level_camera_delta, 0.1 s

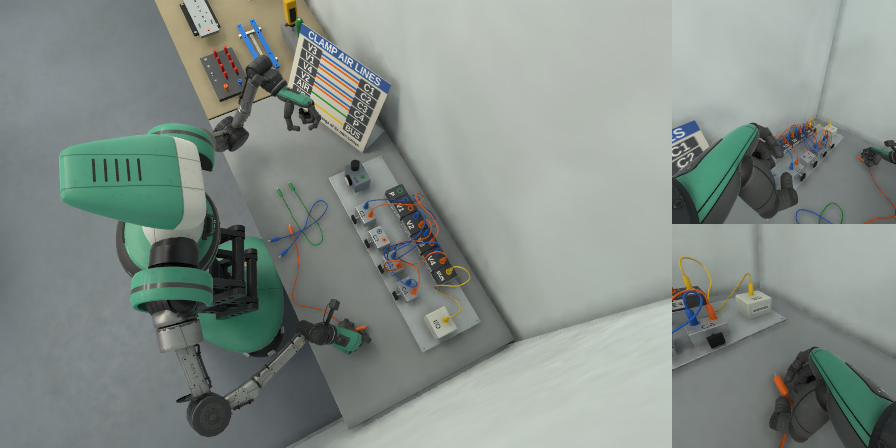R 74 1415 198, 28 87 42, 82 1 -57, 12, tips 18 28 106, 17 66 108, 7 44 75, -10 40 66, -21 39 60. L -90 1101 729, 15 71 -69, -98 20 0, 12, tips 17 -28 106, 17 -67 108, 7 -44 74, -10 -40 66, -21 -39 59. Base. Camera 1425, 0 93 37, 100 0 0

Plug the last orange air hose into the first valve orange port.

R504498502500529500501t500500500i500500500m500500500r500500500l500500500 L500500500500500500499i500500500m500500500r500500500l501499500 B500500500
